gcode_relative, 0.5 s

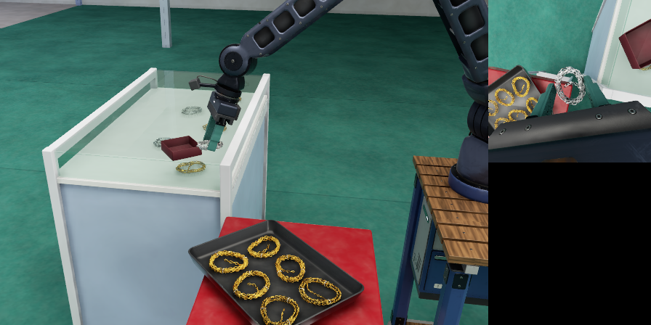R 900 102 221, 31 14 -94, 40 -92 -1, 53. Camera 627 1269 725, 14 -89 -43, -99 -16 1

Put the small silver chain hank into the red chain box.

G91 G1 X67.9 Y-94.7 Z-11.8 A0.1 B-0.2 C-16.9 S42.6
